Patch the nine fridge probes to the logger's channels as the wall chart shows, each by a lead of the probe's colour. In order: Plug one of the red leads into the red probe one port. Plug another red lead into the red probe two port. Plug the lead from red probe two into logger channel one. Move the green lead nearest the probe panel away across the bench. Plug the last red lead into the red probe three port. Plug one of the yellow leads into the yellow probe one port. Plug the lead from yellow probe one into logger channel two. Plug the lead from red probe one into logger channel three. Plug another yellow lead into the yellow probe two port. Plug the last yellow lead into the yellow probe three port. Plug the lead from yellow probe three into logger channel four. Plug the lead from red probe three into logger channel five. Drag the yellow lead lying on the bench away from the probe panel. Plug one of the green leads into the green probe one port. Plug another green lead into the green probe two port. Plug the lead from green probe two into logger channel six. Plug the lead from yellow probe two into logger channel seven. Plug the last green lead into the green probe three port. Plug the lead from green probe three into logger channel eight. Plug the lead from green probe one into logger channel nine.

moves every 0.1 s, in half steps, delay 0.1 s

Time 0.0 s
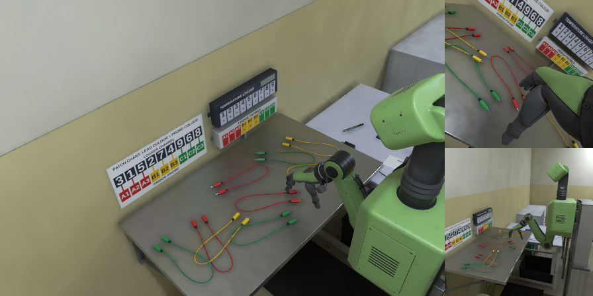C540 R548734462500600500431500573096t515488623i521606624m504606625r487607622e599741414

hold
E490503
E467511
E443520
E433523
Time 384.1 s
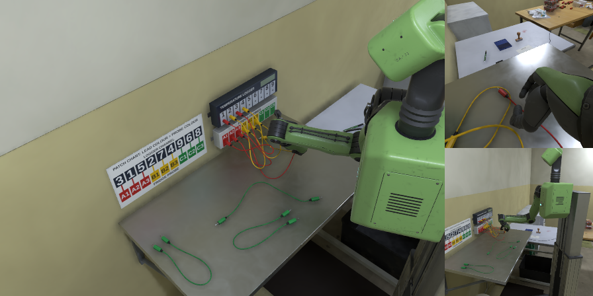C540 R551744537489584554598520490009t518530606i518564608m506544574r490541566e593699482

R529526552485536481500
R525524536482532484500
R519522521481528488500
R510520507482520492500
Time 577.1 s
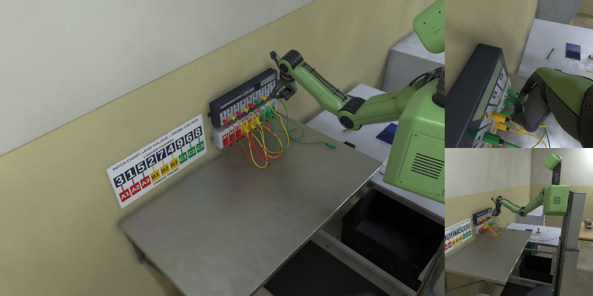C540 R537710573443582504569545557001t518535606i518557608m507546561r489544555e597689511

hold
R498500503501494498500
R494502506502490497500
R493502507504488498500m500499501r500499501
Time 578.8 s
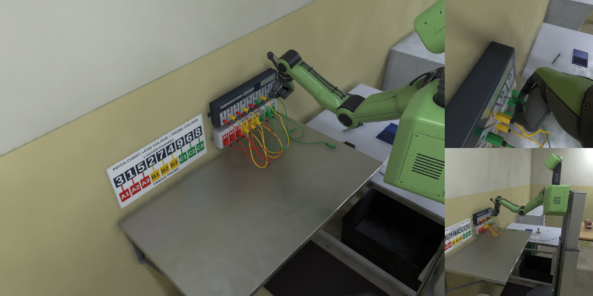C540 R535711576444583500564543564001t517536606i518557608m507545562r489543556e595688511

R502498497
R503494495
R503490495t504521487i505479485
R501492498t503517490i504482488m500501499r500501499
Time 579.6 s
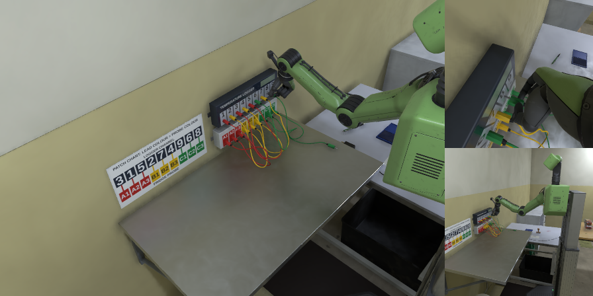C540 R535710576444583500564543564001t517535606i522557608m507546561r489544555e595687512

R492498505t504515491i498486490
Rt505513493i499488492
Rt506516492i503486491
Rt506518490i504484489
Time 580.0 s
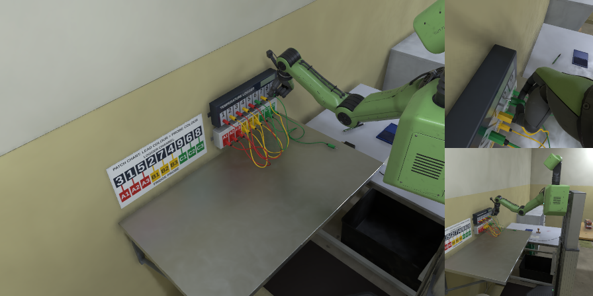C540 R534709576444583500564543564001t515535606i518557608m507546562r489544556e595687512

Rt506520489i504482488
R498502503502500501500t507523486i505479485
R495508504510504511500t507524485i505479484
R495512504519508519500
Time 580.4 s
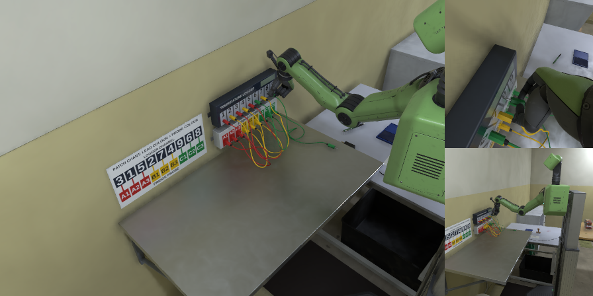C540 R534710576443582501563543564001t515535606i518557608m507546562r489544556e596689511

R496508507515506517500
R495504508
R493500507
R491500506
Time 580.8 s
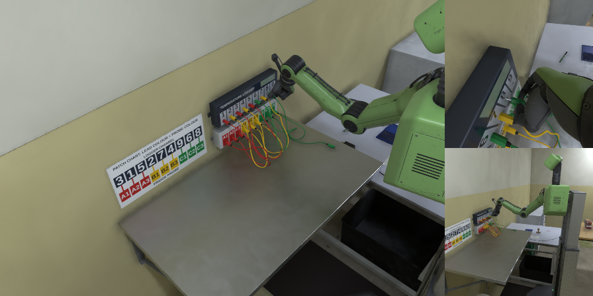C540 R534711577436576509561543566001t514535606i519557608m507546562r489544556e599692509

hold
R493498507
hold
hold
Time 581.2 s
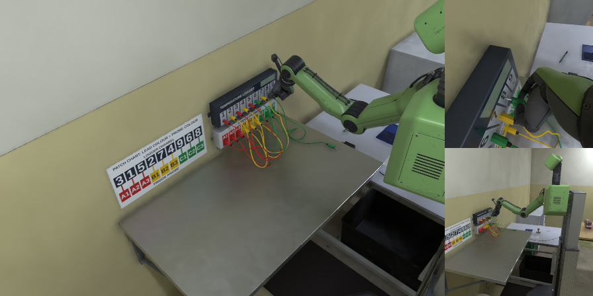C540 R534711577436576509561543566001t514536605i519557608m507546562r489544556e599692509

R499498502
R505498496
R510500492
R512502489
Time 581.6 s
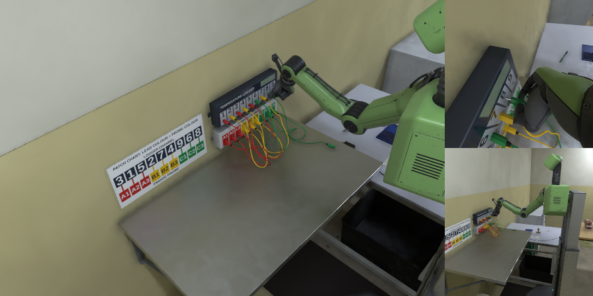C540 R534711576436576510561543566001t516535606i519557608m507546562r489544556e600693509

R509500489t506520489i504481487
R504500493498500499500t504515492i503485490m500500499r500500499
R501500498t503511495i502489493
R499500502500500500500
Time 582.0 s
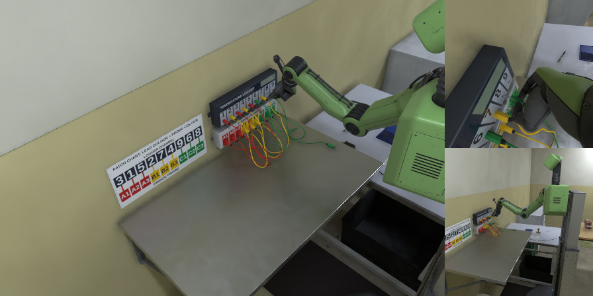C540 R536711575437577510562543566001t519535606i519557608m507546562r489544555e601694508

hold
hold
R511498486
R524498473501502498500
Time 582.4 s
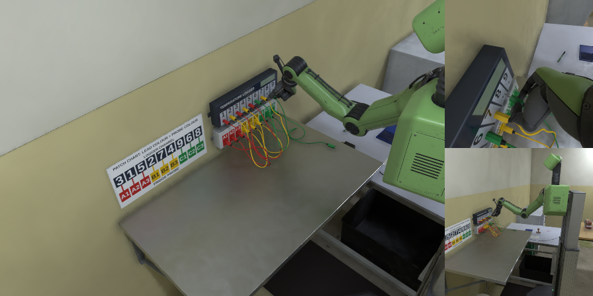C540 R536711575436577510562543566002t520535606i518557608m507546561r489544555e602695508

R532492464
R535486460504500498500
R535472449508488495500t501513494i503488493m500499501r500499501
R528460437513476494500t501515492i503486491
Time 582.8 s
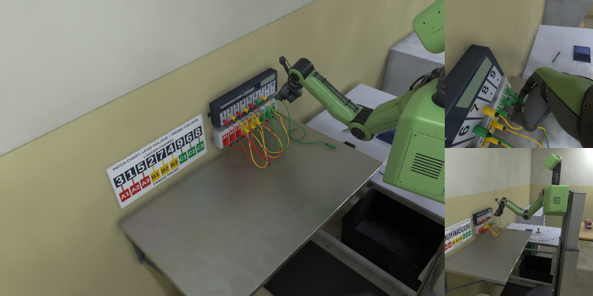C540 R543709567438577512563540567001t520535607i518557608m507546562r489544555e609700505

R510456440519462493500t502518490i504484489
R493460448521454490500t502520488i504482487
R481478448519450488500t502522487i505480486
R476500440517450487500t501518490i504483489m500501500r500501500
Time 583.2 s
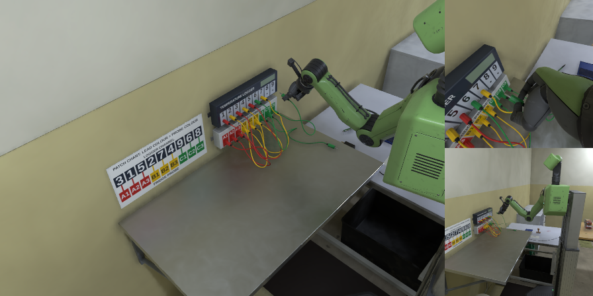C540 R545700555440580506543526586001t520535606i518557608m507545562r489543556e612704501

R477518431513448487500t501513494i503487492m500501499r500501499
R480532423511448486500t500511495i502489493
R483544416510448485500
R483552411509448486500m500500501
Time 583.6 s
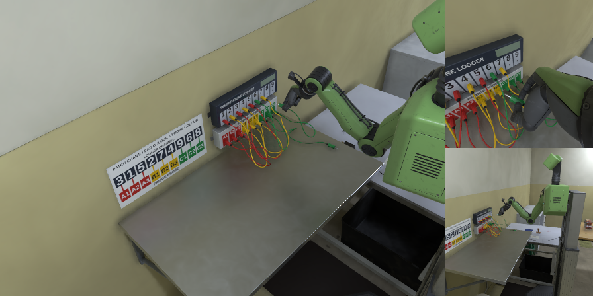C540 R541705540449586493510514598001t519535607i518557608m507546562r489544555e613710490

R486558410509448486500
R490562411511446486500
R494564413511446486500
R497568415512448489500
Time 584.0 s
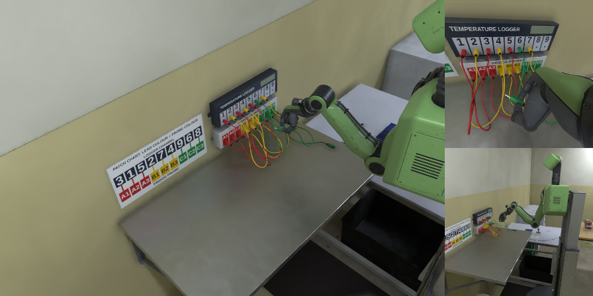C540 R539718521463591482473508596001t519535607i518557608m507546563r489544555e616717473

R500576417514448490500
R503580417515450488500
R506584423514454490500
R505586432514460492500
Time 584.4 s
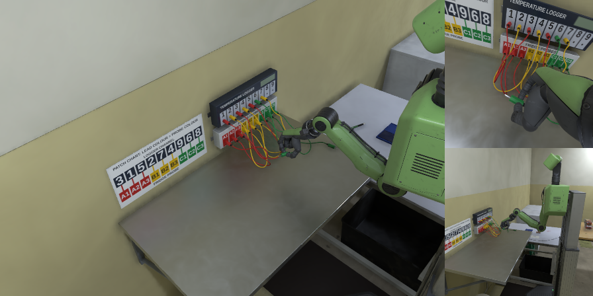C540 R541734504478596481441503580001t519535607i518557608m507546563r489544555e621720454

R505578456510474495500
R502566478505488496500
R502550494
R501536498
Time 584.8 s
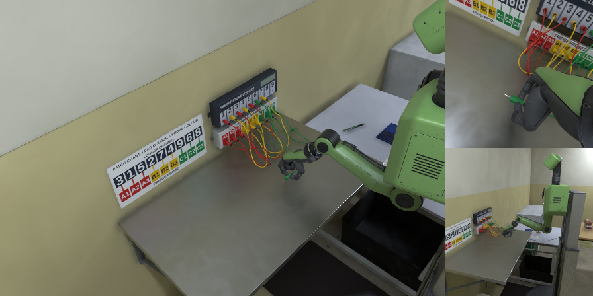C540 R542750497485598484428500570001t519535607i518557608m507546563r489544555e625720446

R501530498
R501528498502500501500
hold
R500506500
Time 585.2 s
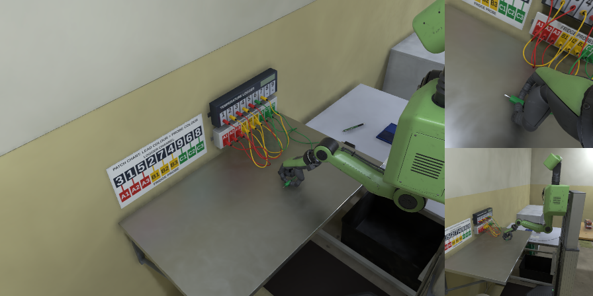C540 R542756496485598485429500570001t519535607i518557608m507546563r489544555e626720445

hold
R500502500
Rt500509495i502490494r500500501
Rt500503498i501496498r500500501
Rt500499500i500501500r500500499
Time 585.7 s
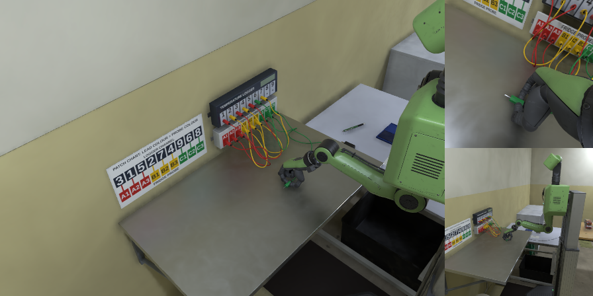C540 R542756496485598485429499570002t518534606i518557608m507546563r489544555e627720445

Rt500498500i500502500r500500499
Rt500497500i499503500
Rt500496501i499504500
Rt499496501i499505500m500499505r500498505
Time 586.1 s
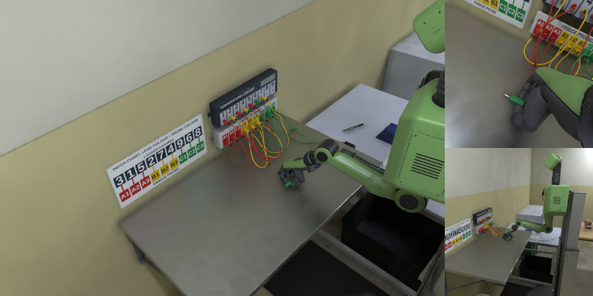C540 R542756496485598485429500570007t519531607i518561608m507546563r489544554e627720445

Rt499499500m500499506r501497507
R500496500t499499500m500500506r500499507
R500486500m499500506r500499506
R501476503m499499505r500499505
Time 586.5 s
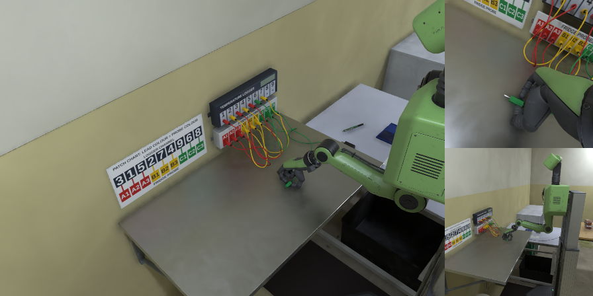C540 R542755496485598485429500570010t518529607i517565608m507545570r489541563e626720445

R502470504i500499500m500499504
R506466509501502498500
R514464519502502497500t500501500m500500501
R523466527505504496500
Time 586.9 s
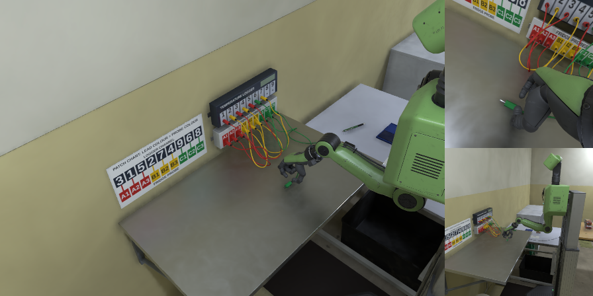C540 R544748498485598486429500571009t518529607i518564608m506544574r490540566e626720448

R524472525505504496500
R520478520504504498500
R511488512
R504496505
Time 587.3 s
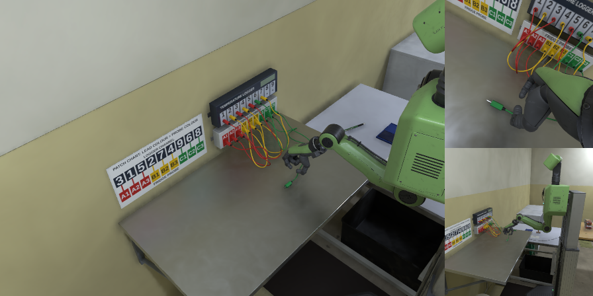C540 R548744503487598489431499572008t518530607i518564608m506544574r490540566e629720452

hold
hold
R505482503499504502500
R510468504498508503500
R508476503498508503500
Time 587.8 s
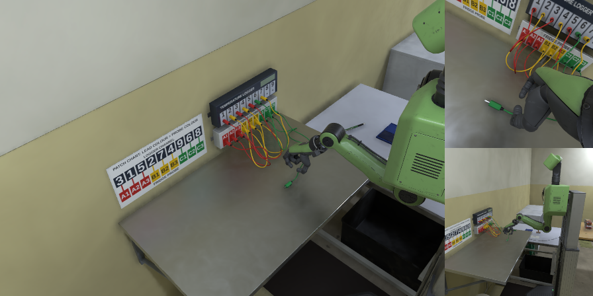C540 R548741503486598489432499574008t518530607i518564608m506544574r490540566e629720453

R506498499496508502500
R500520496496504502500
R497530493
R497522493
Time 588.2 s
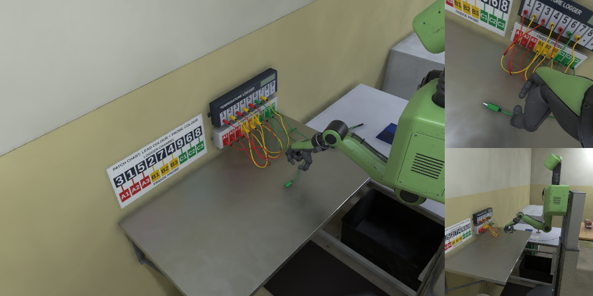C540 R549742503484598487436499576008t518530607i518564608m506544574r490540566e631720452

hold
hold
R500500500
R497502498
R484514488498498503500
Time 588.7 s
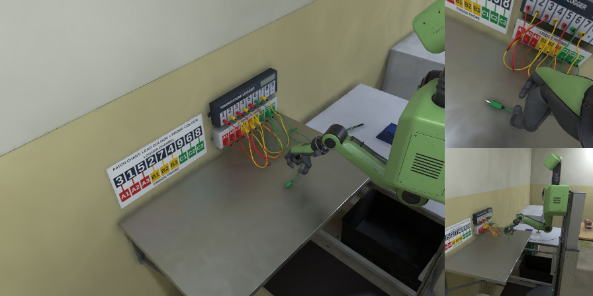C540 R549744502483598487435499576008t518530607i518564608m506544574r490540566e631720451

R473528476495496504500
R469542471495496504500
R474548474496496502500
R486544484
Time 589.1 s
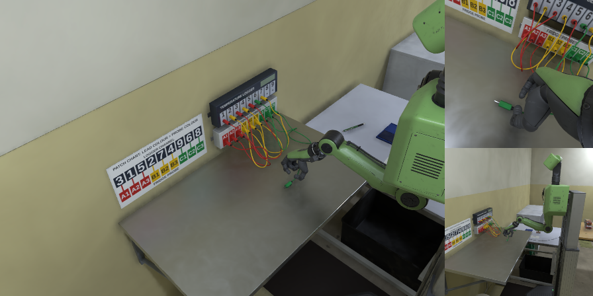C540 R543750498481597483433500575008t518530607i518564608m506544574r490540566e628720446

R494534494
R498520499
hold
hold
